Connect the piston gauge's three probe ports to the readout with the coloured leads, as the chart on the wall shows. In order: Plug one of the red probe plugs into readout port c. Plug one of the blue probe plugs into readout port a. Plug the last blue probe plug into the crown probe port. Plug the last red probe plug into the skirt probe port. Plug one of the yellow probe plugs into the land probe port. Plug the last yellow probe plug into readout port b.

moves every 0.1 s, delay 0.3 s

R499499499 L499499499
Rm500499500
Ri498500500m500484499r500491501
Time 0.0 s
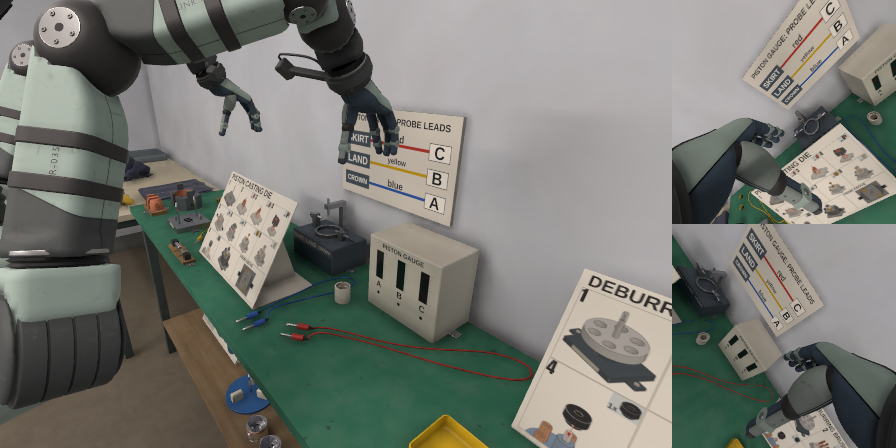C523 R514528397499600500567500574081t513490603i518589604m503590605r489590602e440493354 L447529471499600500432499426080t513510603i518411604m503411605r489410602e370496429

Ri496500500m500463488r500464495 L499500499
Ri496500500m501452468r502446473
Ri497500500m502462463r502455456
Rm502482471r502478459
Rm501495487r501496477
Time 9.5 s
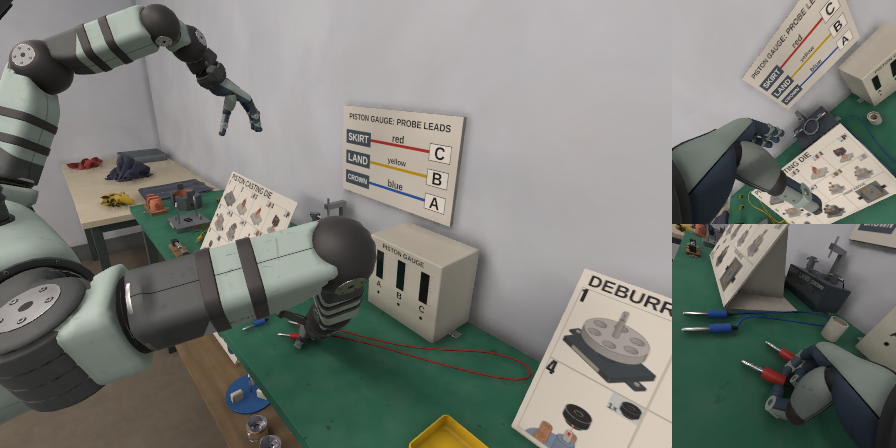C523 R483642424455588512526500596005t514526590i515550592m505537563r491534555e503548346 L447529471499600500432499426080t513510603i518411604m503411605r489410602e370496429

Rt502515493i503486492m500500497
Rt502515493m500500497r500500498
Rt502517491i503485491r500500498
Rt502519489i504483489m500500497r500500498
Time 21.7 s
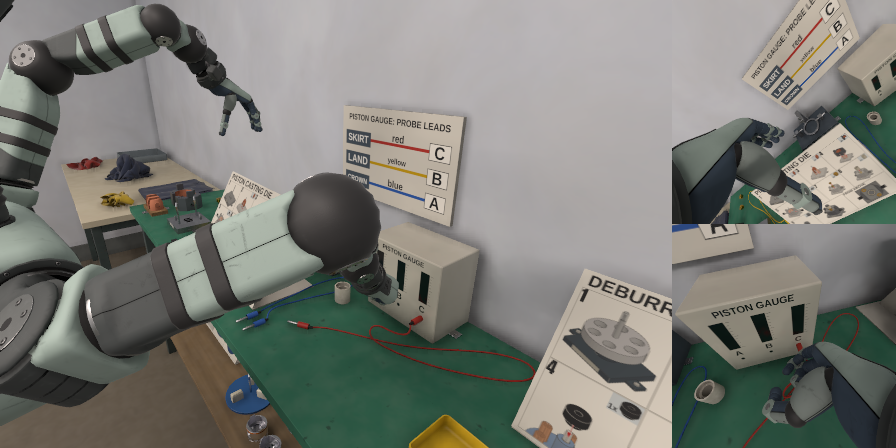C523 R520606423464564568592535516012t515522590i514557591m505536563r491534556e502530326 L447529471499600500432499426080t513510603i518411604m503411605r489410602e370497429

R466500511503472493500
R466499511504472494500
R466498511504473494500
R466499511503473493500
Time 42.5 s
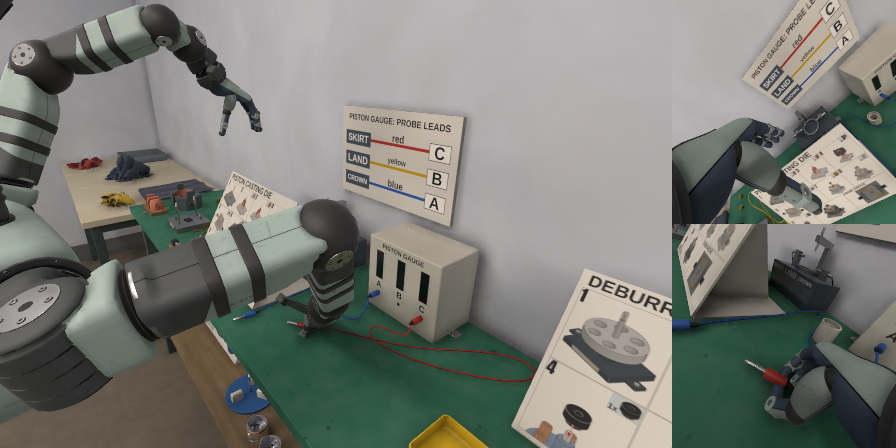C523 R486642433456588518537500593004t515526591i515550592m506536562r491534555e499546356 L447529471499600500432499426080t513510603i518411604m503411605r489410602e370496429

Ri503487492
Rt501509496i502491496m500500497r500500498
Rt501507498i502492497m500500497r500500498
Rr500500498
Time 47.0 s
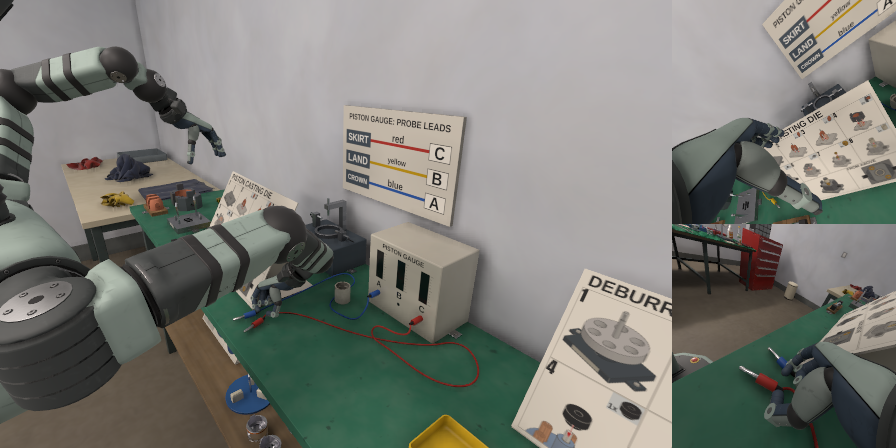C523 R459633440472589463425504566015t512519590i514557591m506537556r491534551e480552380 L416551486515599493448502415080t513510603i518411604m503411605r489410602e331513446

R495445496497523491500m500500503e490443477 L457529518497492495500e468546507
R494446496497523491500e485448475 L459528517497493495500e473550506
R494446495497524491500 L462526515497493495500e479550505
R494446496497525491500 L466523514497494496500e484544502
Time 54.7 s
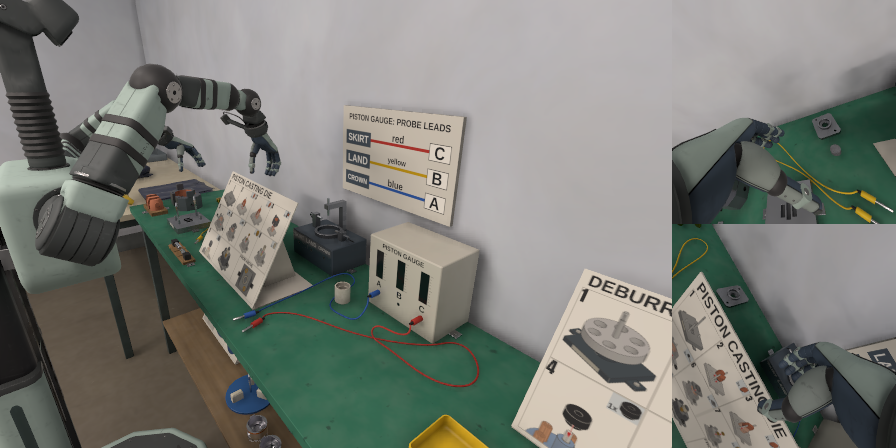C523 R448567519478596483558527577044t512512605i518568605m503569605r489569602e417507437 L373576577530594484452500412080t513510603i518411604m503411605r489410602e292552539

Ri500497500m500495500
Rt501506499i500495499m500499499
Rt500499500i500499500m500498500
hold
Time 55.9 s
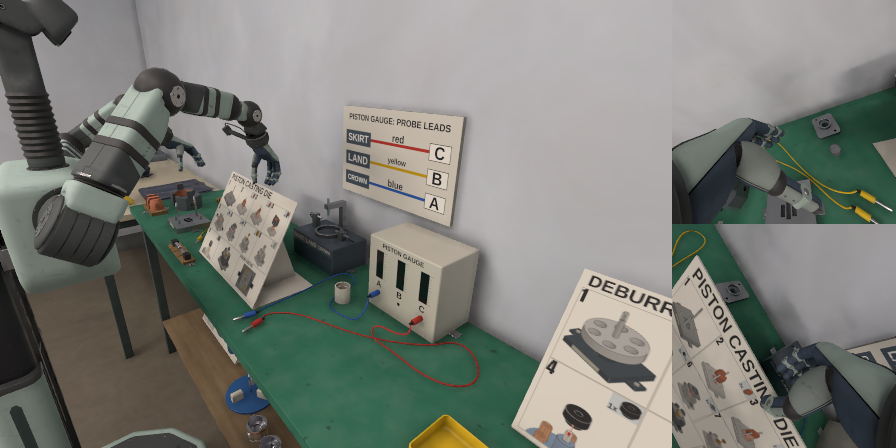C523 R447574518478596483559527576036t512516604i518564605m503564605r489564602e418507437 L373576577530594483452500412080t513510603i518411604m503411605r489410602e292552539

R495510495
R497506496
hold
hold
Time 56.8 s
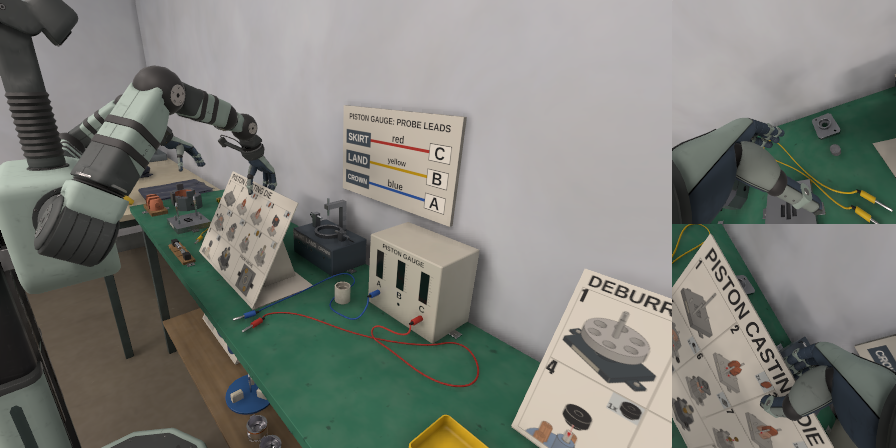C523 R444580516478596483559527576035t512516604i518563605m503563605r489564602e418506436 L373576577530594484452500412080t513510603i518411604m503411605r489410602e292552539

Rt500504500i500494500m500495500r500494500
Rt500504500i500494500m500495500r500494500
Rt500504500i500494500m500495500r500494500
Rt500504500i500494500m500495500r500494500
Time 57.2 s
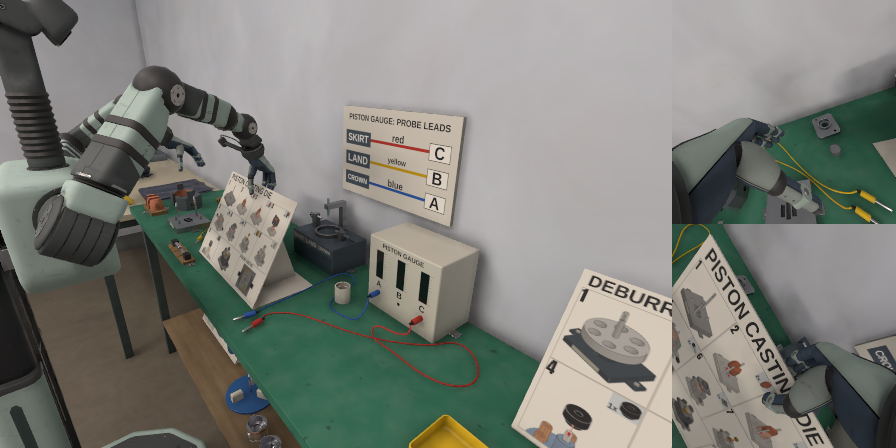C523 R444580516478596483559527576025t513520604i518557606m503558605r489557602e418506436 L373576577530594484452500412080t513510603i518411604m503411605r489410602e292552539

Rt500504500i500494500m500495500r500494500
Rt500505500i500494500m500495500r500494500
Rt500505500i500494500m500494500r500494500
Rt500505500i500494500m500494500r500495500
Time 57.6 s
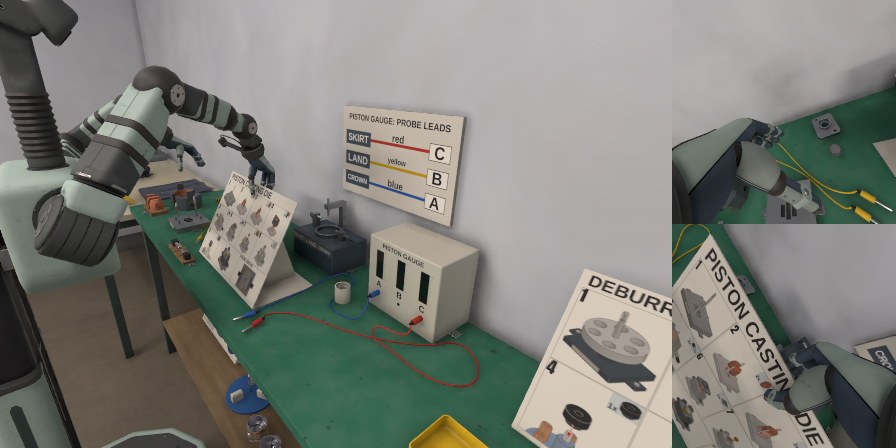C523 R444580516478596483559527576013t513525605i518549606m503551605r489549603e418506436 L373576577530594484452500412080t513510603i518411604m503411605r489410602e292552539

Rt500505500i500498499m500494500
hold
Rt502518493i499488495m500496497r500496499
R500500498t504533482i498479490m501493495r500495499
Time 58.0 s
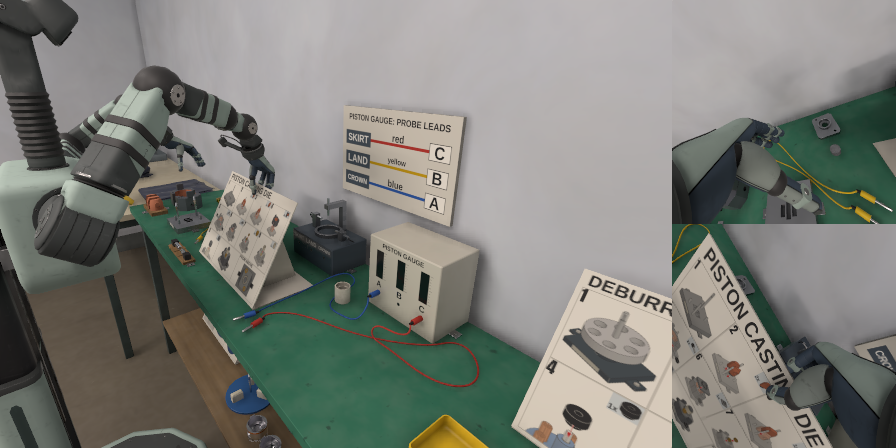C523 R444580516478596483559527576003t513529605i518544606m503544606r489543603e418506436 L373576577530594483452500412080t513510603i518411604m503411605r489410602e292552539

Rt507543470i497473484m501490492
R500499498m501492495r500498500
Ri497473483m500490494
Rt506539473i497472483r502494497
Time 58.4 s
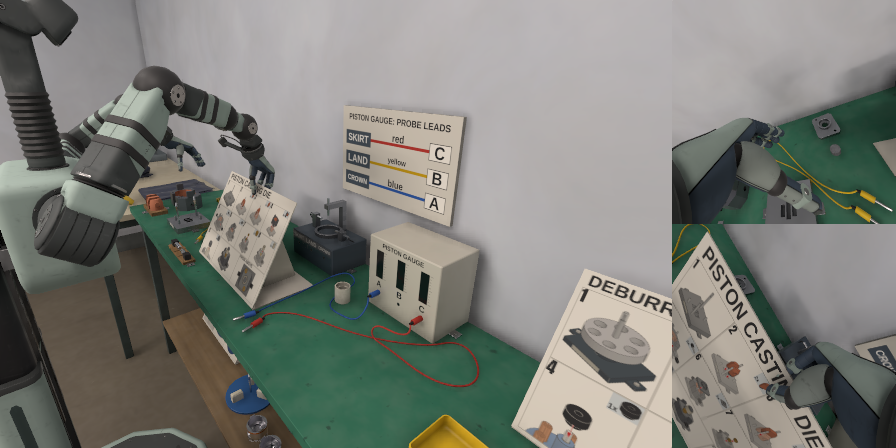C523 R444581516478596483559527576000t514532604i518542606m504540603r489539602e418507437 L373576577530594484452500412080t513510603i518411604m503411605r489410602e292552539

Rr502493496
R499498499
hold
hold
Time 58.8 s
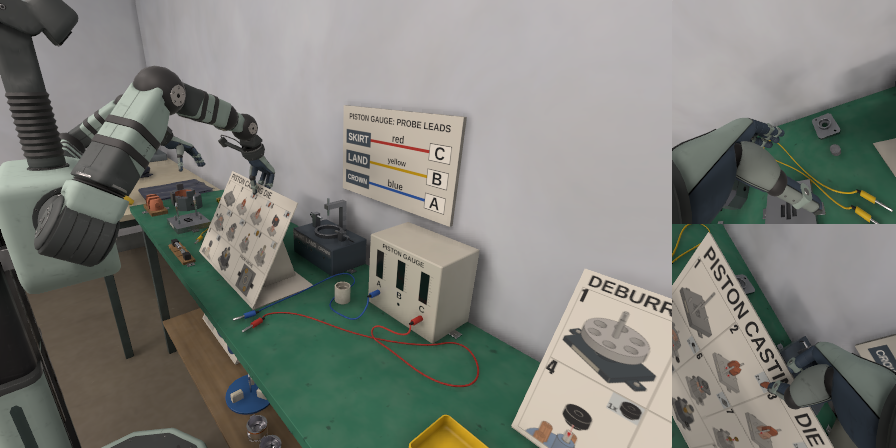C523 R444581516478596483559527576000t514533604i518543606m504540603r490538602e418507436 L373576577530594484452500412080t513510603i518411604m503411605r489410602e292552539

hold
R500498498
hold
hold
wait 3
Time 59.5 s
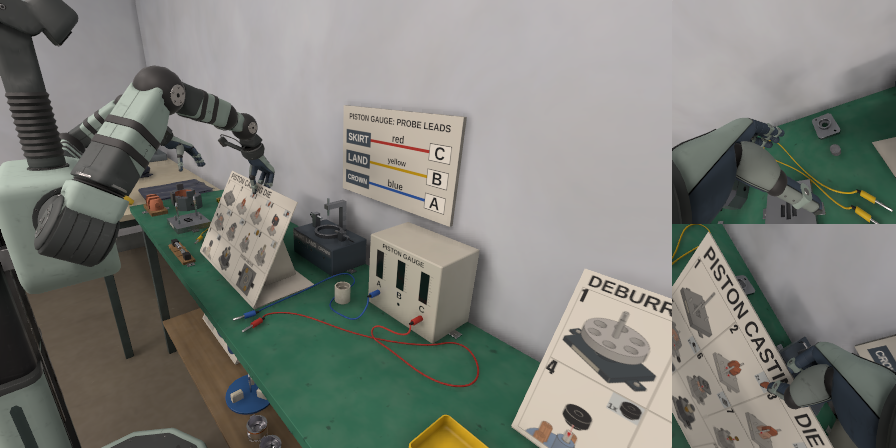C523 R444580516478596483559527576000t514533604i518543606m505540603r489537602e418506436 L373576577530594484452500412080t513510603i518411604m503411605r489410602e292552539

hold
R501499498
Rt504539473m500489493
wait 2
R496497496501500498500
R492494492503500496500
R487491488505500494500
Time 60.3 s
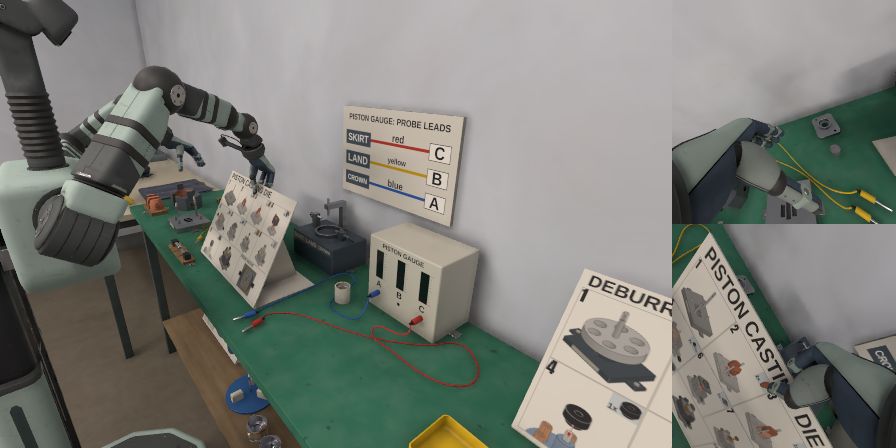C523 R444580516478596483559527576000t514533604i518543606m503540603r489537601e418506436 L373576577530594484452500412080t513510603i518411604m503411605r489410602e292552539

R483488485506500493500
R480486483506500492500e487483479
R479484482507500491500e491484477
R477481480508500490500e493484474
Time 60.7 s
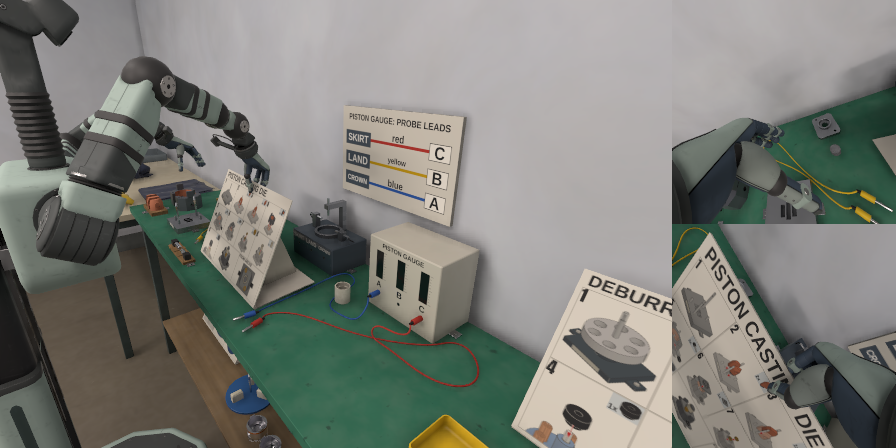C523 R439577512485598489560518578000t514533604i518543606m503540603r489537601e413500431 L373576577530594483452500412080t513510603i518411604m503411605r489410602e292552539

R476477480508500489500e493486474
R478471482506500491500e495489476
R482464485505500493500e499492479
R490457491503500496500e506496484
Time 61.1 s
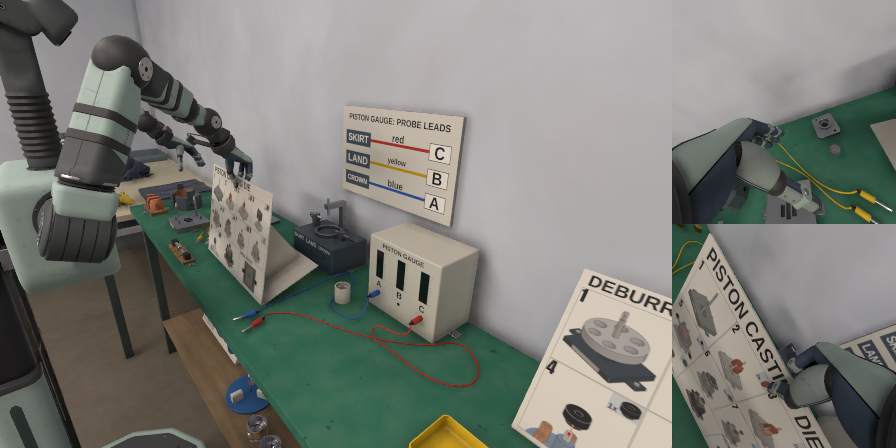C523 R432571506497600498562503579000t514533604i518543606m503540603r490537601e411495422 L373576577530594483452500412080t513510603i518411604m503411605r489410602e292552539

R497455493e511500489
R507458489e517501488
R515463481e522502485
R522472471e526504478
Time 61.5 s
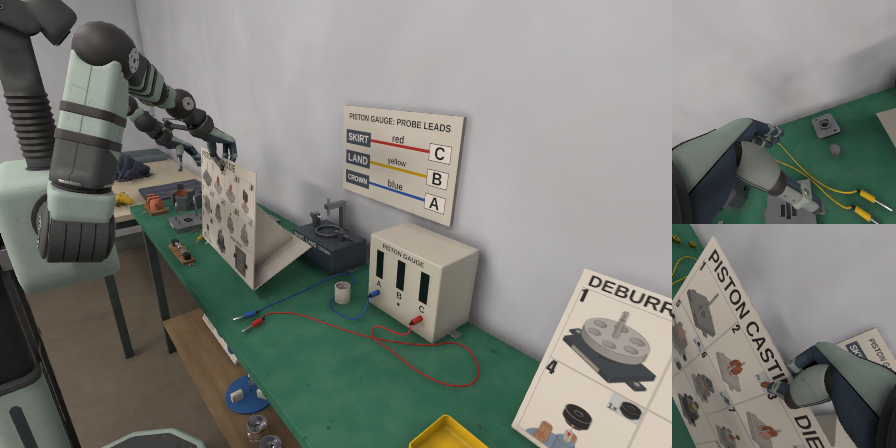C523 R426553501506600504562493578000t514533604i518543606m503540603r490537601e412491411 L373576577530594484452500412080t513510603i518411604m503411605r489410602e292552539

R526482465e528507474
R528490462e525507470
R529493463e520506468
R529495463t503539474i496473484
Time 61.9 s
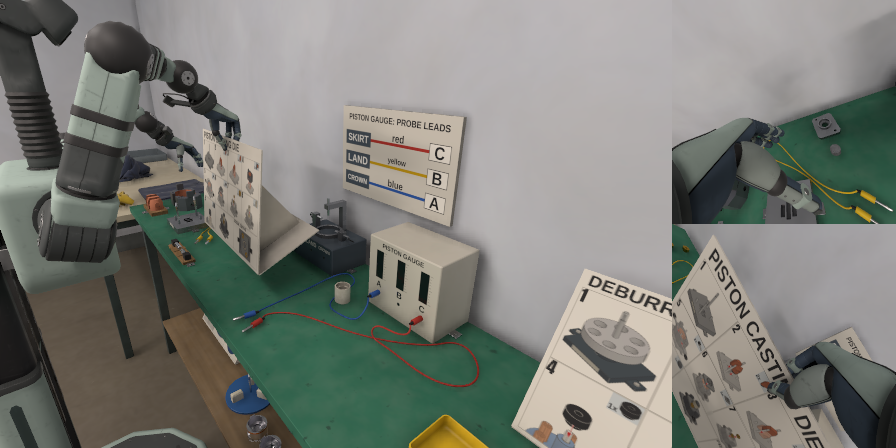C523 R435541491505600504562493578000t514533604i518543606m503540603r490537601e423493401 L373576577530594483452500412080t513510603i518411604m503411605r489410602e292552539

R528495463
R528495463
R529495462
R530495462
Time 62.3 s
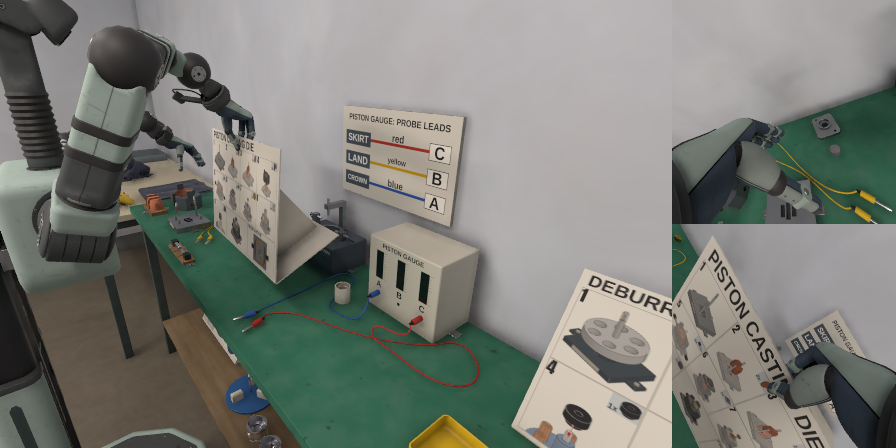C523 R447539476506600504562493578000t514533604i518543606m503540603r490537601e431496386 L373576577530594483452500412080t513510603i518411604m503411605r489410602e292552539

R529495463500500500500
R529495463
R529495463
R529494463e508516477
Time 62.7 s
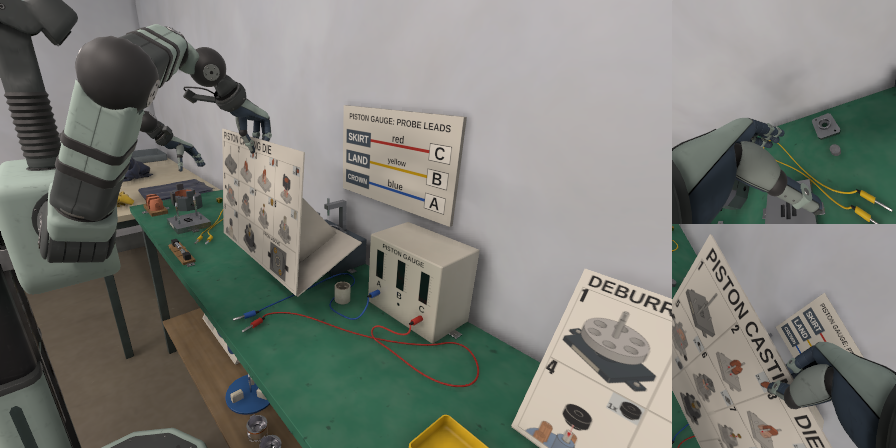C523 R459538462506600504562493578000t514532604i518543606m503540603r490537601e434500376 L373576577530594483452500412080t513510603i518411604m503411605r489410602e292552539

R529494463e507516480
R530495462500500500500e504514481
R529495463
R529495463
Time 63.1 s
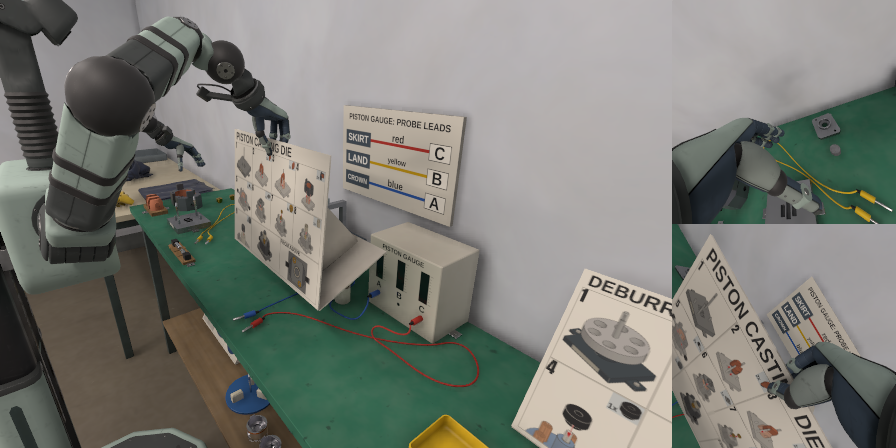C523 R473536445506600504562493578000t514532604i518543606m503540603r490537601e437507362 L373576577530594483452500412080t513510603i518411604m503411605r489410602e292552539

R529494463
R528495463
R528495463
R529495464
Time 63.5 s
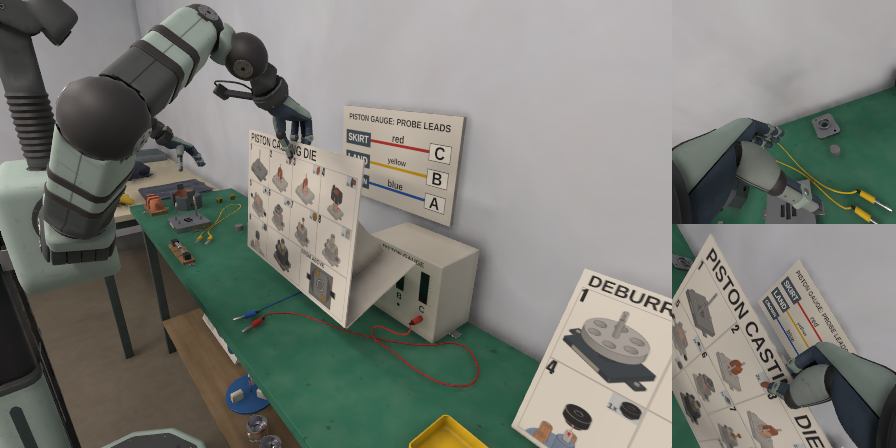C523 R484535431505600504562493578000t514532604i518543606m503540603r490537601e438511357 L373576577530594484452500412080t513510603i518411604m503411605r489410602e292552539

R529494464
R529494464
R529495464500500499500
R529495464e499490514
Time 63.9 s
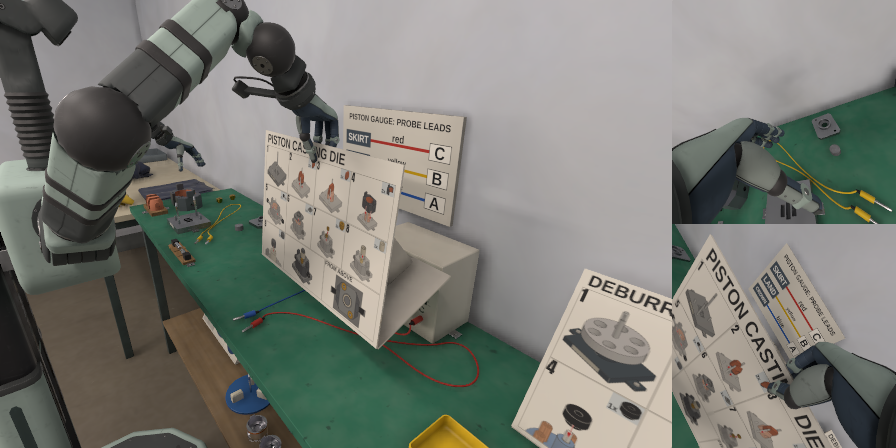C523 R499533414505600504562494578000t514532604i518543606m503540603r490537601e439513355 L373576577530594484452500412080t513510603i518411604m503411605r489410602e292552539

R528495465501500500500e500487520
R525494467
R522495471t502539473
R518496477
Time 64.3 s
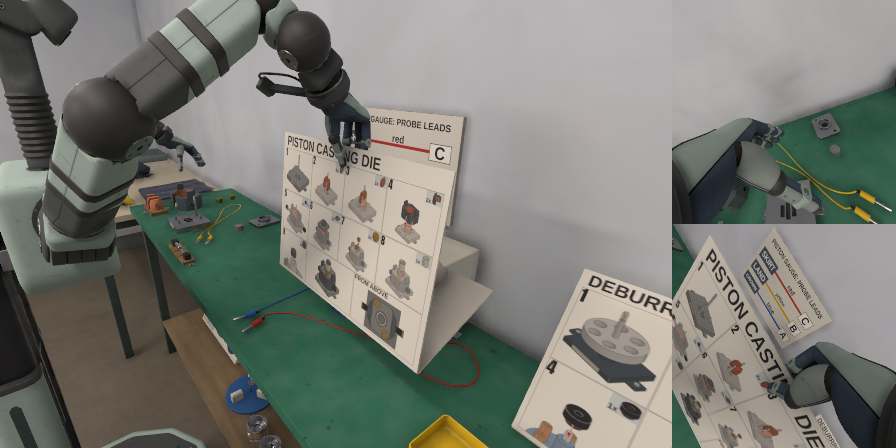C523 R511532399505600505562493578000t514532604i518543606m503540603r490537601e439510361 L373576577530594484452500412080t513510603i518411604m503411605r489410602e292552539

R515496481e514503525
R511496484500500499500e512505518
R507497489
R502498494
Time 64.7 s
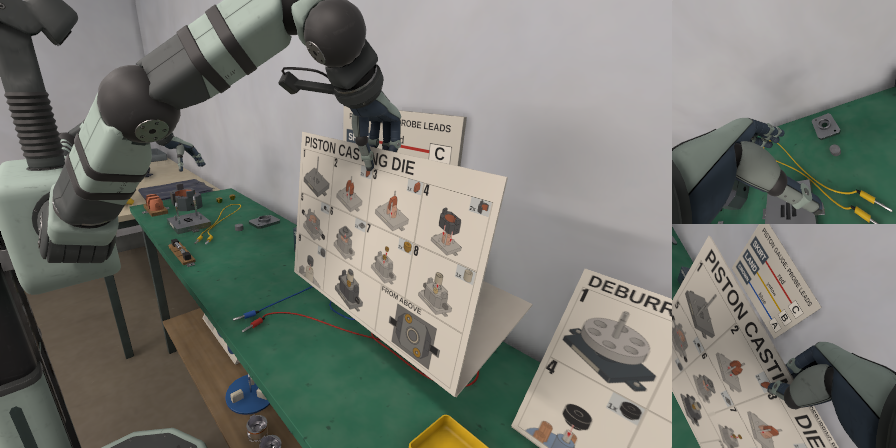C523 R519531390505600505562493578000t513532604i518543606m503540603r490537601e442508370 L373576577530594484452500412080t513510603i518411604m503411605r489410602e292552539

hold
hold
R499499500
hold
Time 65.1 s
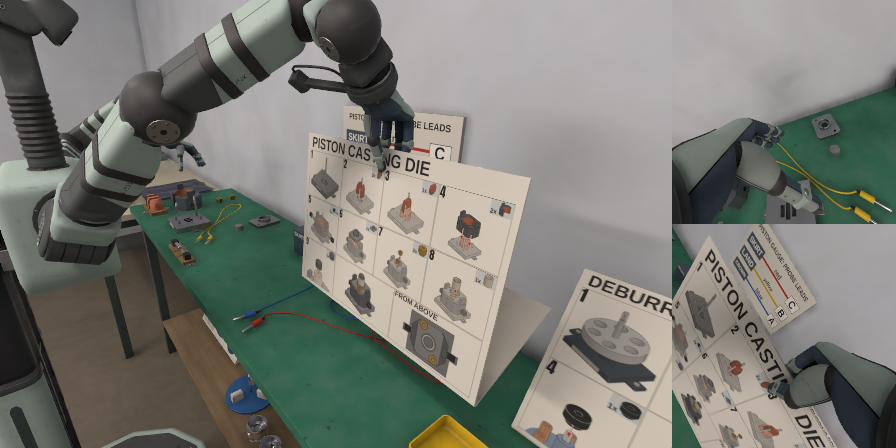C523 R522530386506600504562493578000t513532604i518543606m503540603r490537601e445509374 L373576577530594484452500412080t513510603i518411604m503411605r489410602e292552539

R499499499
hold
Li499500500m500506500r500501500
Li498500500m500528495r500517501
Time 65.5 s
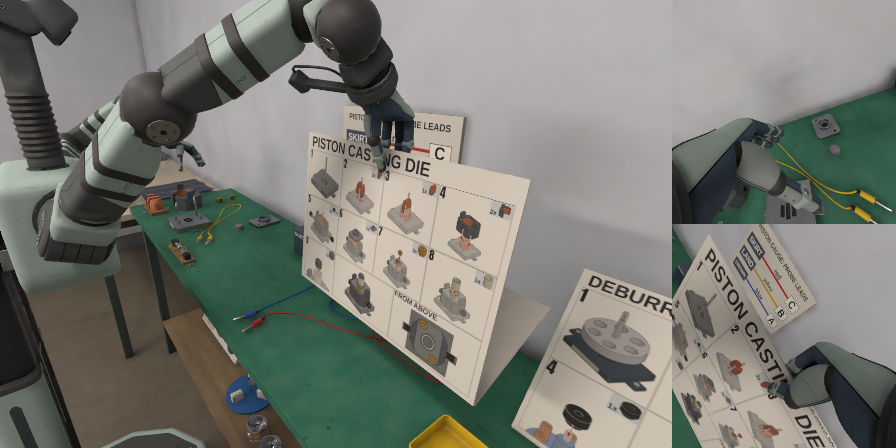C523 R522530386505600504562493578000t513532604i518543606m503540603r490537601e445509374 L373576577530594484452500412080t513510603i518411604m503411605r489410602e292552539

Li496500500m501547477r501544490
Li496500500m502545463r502554465
Lm502526466r502539456
Lr501516466
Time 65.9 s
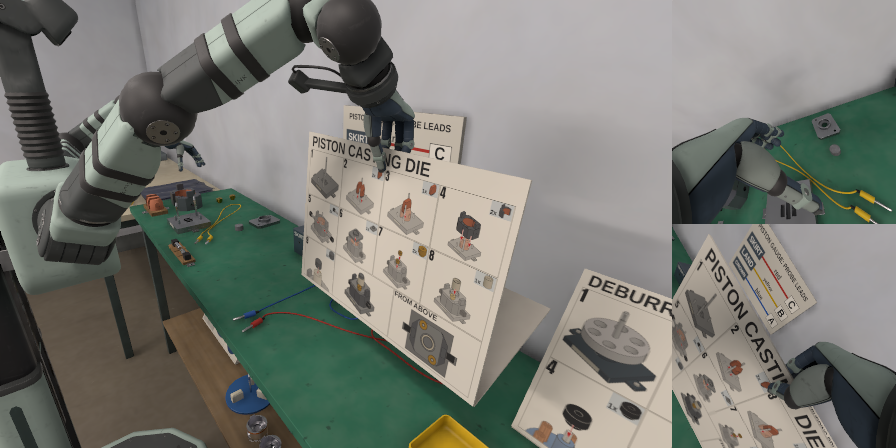C523 R522530386505600505562493578000t513532604i518543606m503540603r490537601e445509374 L373576577530594484452500412073t513510603i516411604m503437600r490428603e292552539

Lm500502492r501502485
Lm500501495r500501494
L500500498500501500500t500499501i500502501r500499496
L505502490500504500500t500495501i500505501
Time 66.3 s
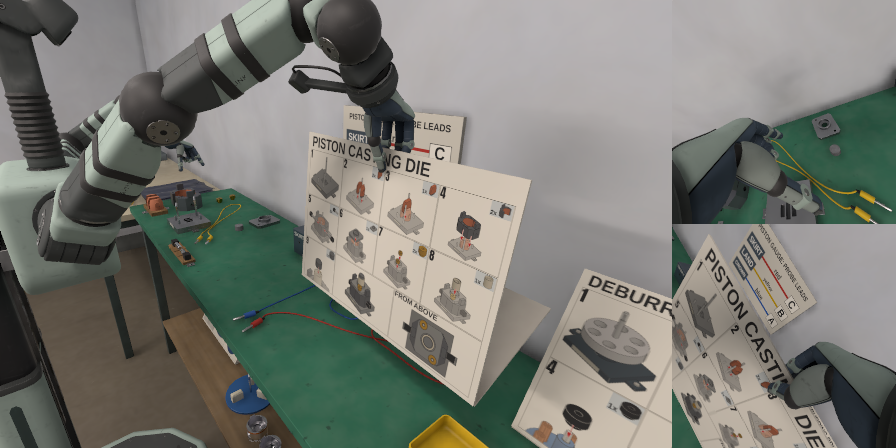C523 R522530386505600505562493578000t513532604i518543606m503540603r490537601e445509374 L373576577530594484452500412060t513511603i513412604m505463567r491467561e292552539

L511504480499508500500t500492501i500509498m500500499
L518507470499512500500t500490497i500510493
Rt502539474m501489493 L524509462499516500500t500490494i500510489
L527510457499518499500i500509488
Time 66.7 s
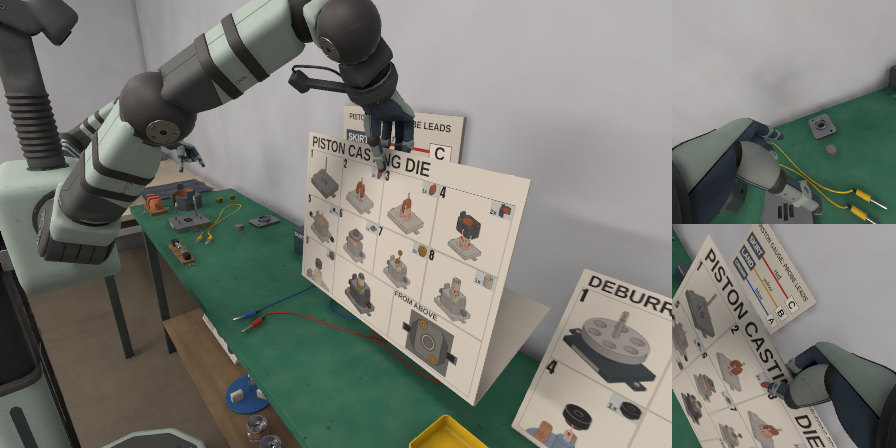C523 R522530386506600504562493578000t513532604i518543606m503540603r490537601e445509374 L375577573529594481447499415054t513507604i513418605m505464563r491466556e292552539

L528510454498519499500i500509492
L528511453498519500500i501510496
L528511454498519500500t499505492i501510499e516487506
L529511454498520500500t499501488i501505500
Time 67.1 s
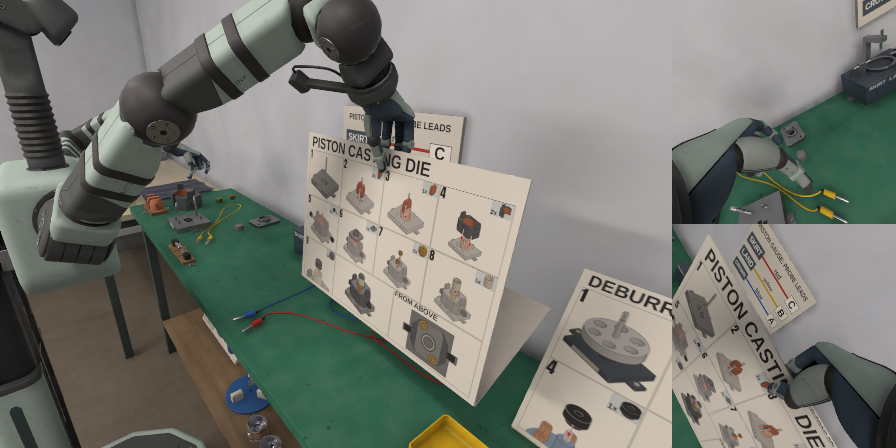C523 R522530386505600504562493578000t513532604i518543606m504540603r490537601e445509374 L387581555523594473428498431031t514492605i513431592m505464563r491466556e294549540

L529510454498520499500t499495490i500505500
L529510454498519499500t500491493i500504500
L529510454498519499500t501489496
L529511453498519499500t501489499i500502500
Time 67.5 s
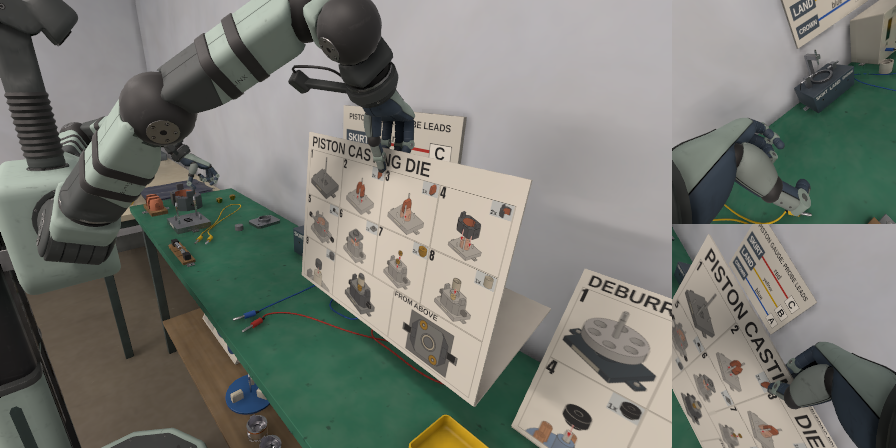C523 R523530386506600504562493578000t513532604i518543606m504540603r490537601e445509374 L399586536514593466411496454029t513493594i514440591m505464563r491466556e302543542

L529511454498519499500t501494500
L529510454498519499500t500497499i501506498m500500499r500500499
L529510455498519499500t500503500i500500501m500499500
L529510454499519500500t500501500i500499501m500499500
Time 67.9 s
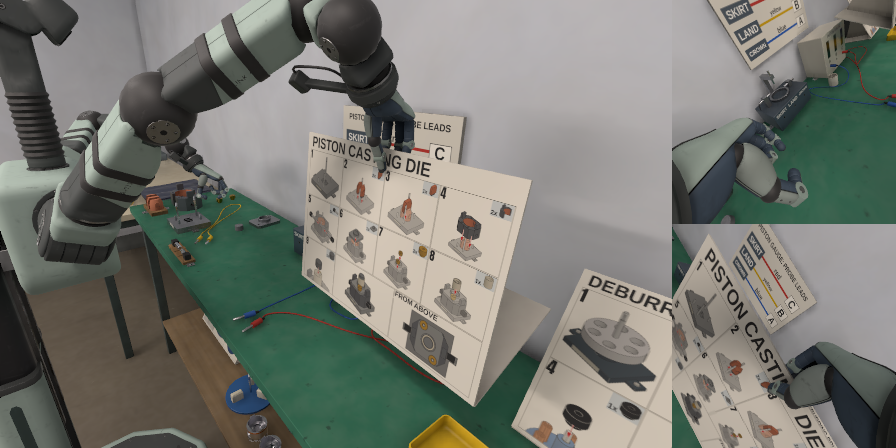C523 R523530386506600505562493578000t513532604i518543606m504540603r490537601e445509374 L410590518505592461403496477016t514482591i514443591m505464563r491466556e313536544

L530510454499519500500t500497500i499497501
L530510454498519499500t501493498i501506497m500500499r500500499
L529511453498519499500t500499500i500500499m500501500r500500501
L528511453498519499500t500499500
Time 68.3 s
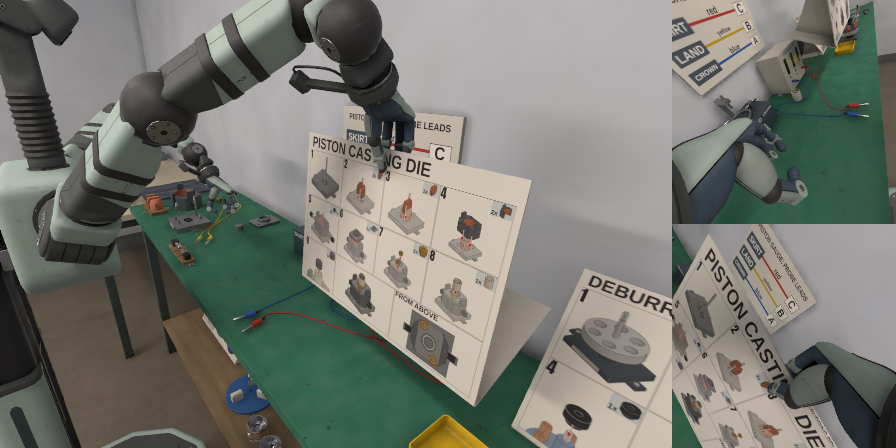C523 R523530386506600505562493578000t513532604i518543606m504540603r490537601e445509374 L424596497492591460400495508016t514482591i514443592m505463562r491466555e340530543

L528511455498519499500t500500501m500500501e554511480
L527515456498519499500e553516477
L526519456498519499500e553519472
L525525459498520499500
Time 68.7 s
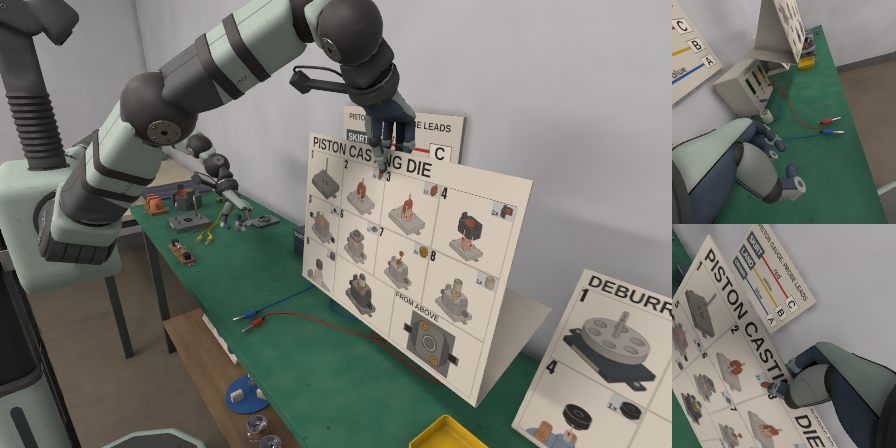C523 R523530386505600505562493578000t513532604i518543606m504540603r490537601e445509374 L435600479482590460406496533012t514479590i515444591m505464562r491466556e358530538

L523531462498520500500
L520537466499519500500
L517540470499518499500
L511542476498518499500
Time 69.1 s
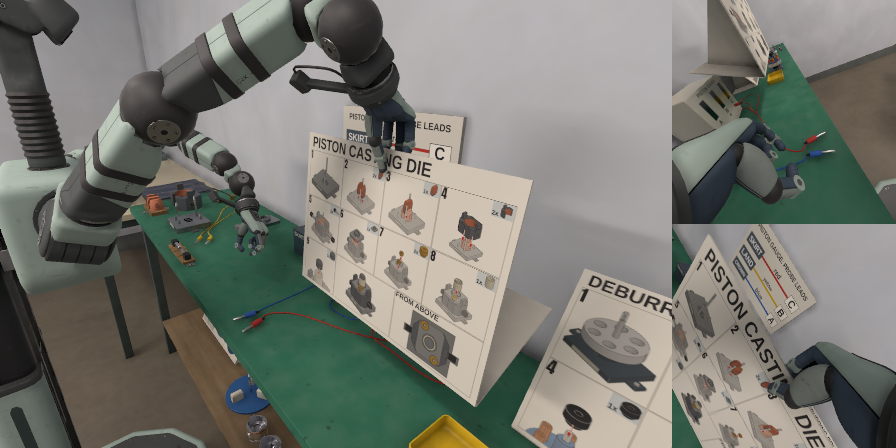C523 R523530386505600505562493578000t513532604i518543606m504540603r490537601e445509374 L447611459470589466422497562011t514478591i514444591m505463563r491466556e385540522

L504540482498516499500
L499531490499512499500
L496523495500508499500
L496512499500504500500
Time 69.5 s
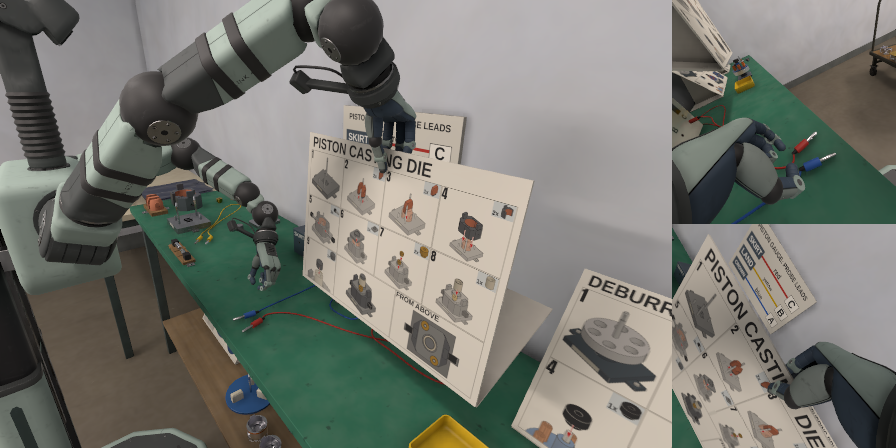C523 R523530385505600505562493578000t513532604i518543606m504540603r490537601e445509374 L453629449462588472440499580011t514478591i514443591m505463563r491466556e397554507

hold
hold
hold
hold
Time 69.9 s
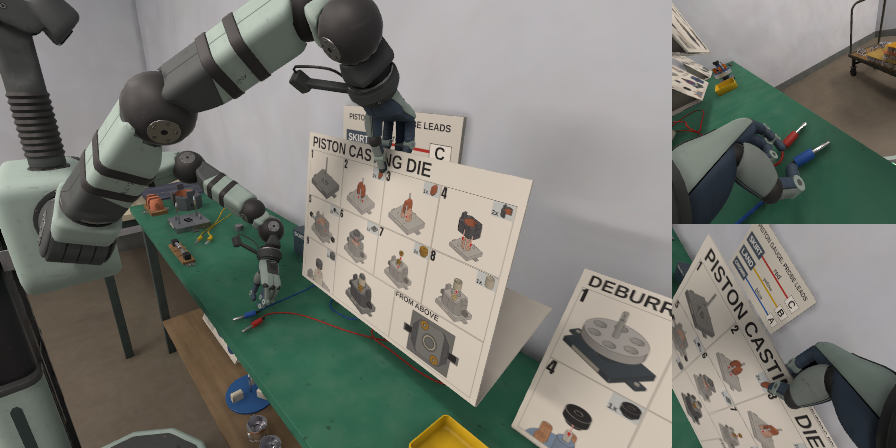C523 R523530386505600505562493578000t513532604i518543606m504540603r490537601e445509374 L452635447460588475447500585011t514478591i514443591m505463563r491466556e399559503

hold
L498499500
hold
hold
Rt501539474r502494497
hold
L498499502
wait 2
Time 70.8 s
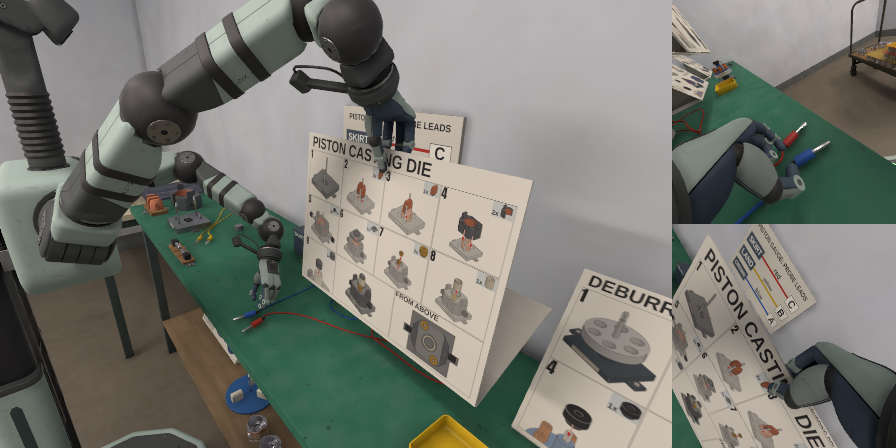C523 R523530386505600505562493578000t513532604i518543606m504540603r490537601e445509374 L452635447460588475447500585011t514478591i514443591m505463563r491466556e399559503

hold
L496507498
L495514496
L494515495
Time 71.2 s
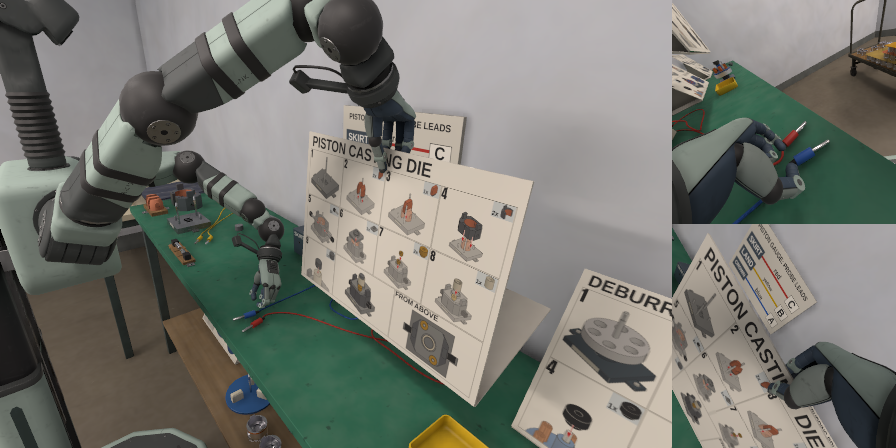C523 R523530386505600505562493578000t513532604i518543606m504540603r491537602e445509374 L452635448460588475447500585011t514478591i514443591m505463563r491466556e399559503

L494511496
L494508497
L495507498
hold
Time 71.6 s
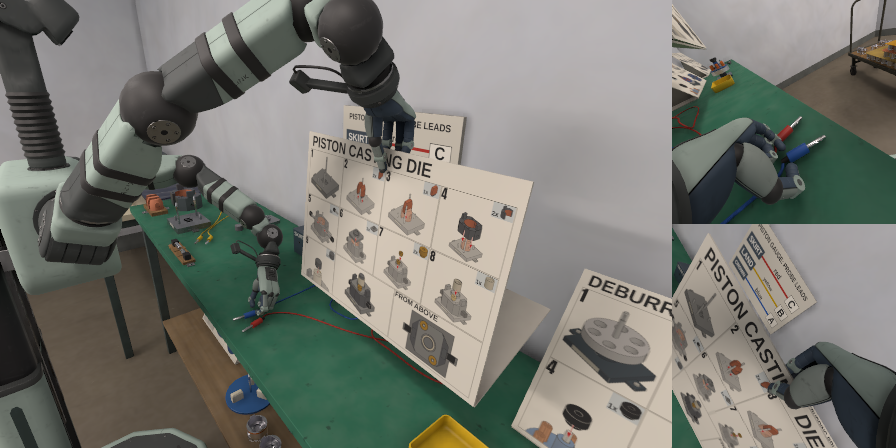C523 R523530386505600505562493578000t513532604i518543606m504540603r491537602e445509374 L451641446460588475447500585011t514478591i514443591m505463563r491466556e400562502

L498501500
hold
Ri496474485r501495496
Lr500500499
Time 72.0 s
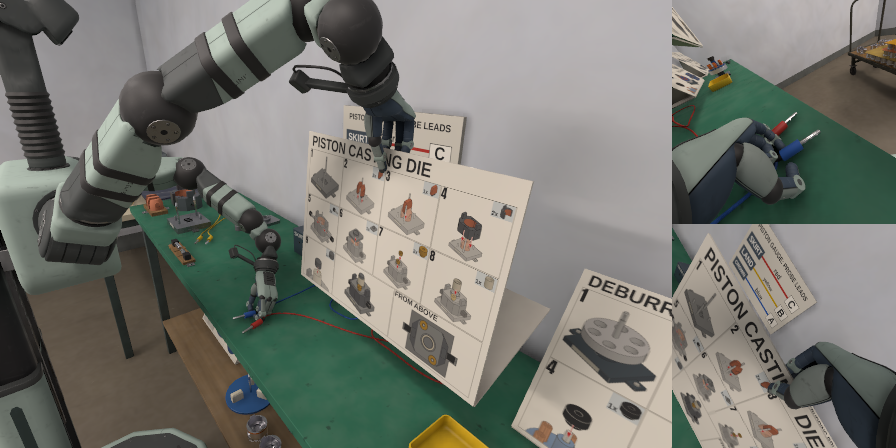C523 R523530386505600505562493578000t513532604i518542606m504540603r491537602e445509374 L450642446460588475447500585011t514478590i514444591m505463563r491466556e400563502

hold
Rr500496497 Lr501501499
hold
Lt499501501
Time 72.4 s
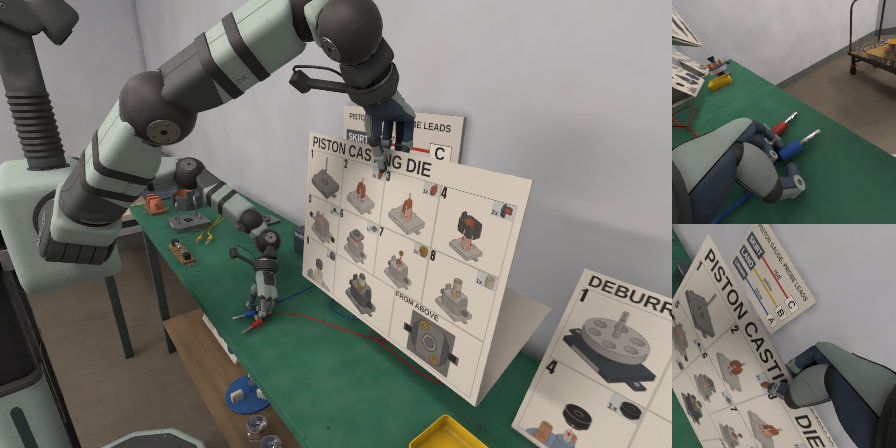C523 R523530386505600505562493578000t513532604i518543606m504540603r491537601e445509374 L450642446460588475447500585011t515478590i514444591m505463563r491466556e400563502

hold
Lr500500501
hold
Lt500498500i500501500
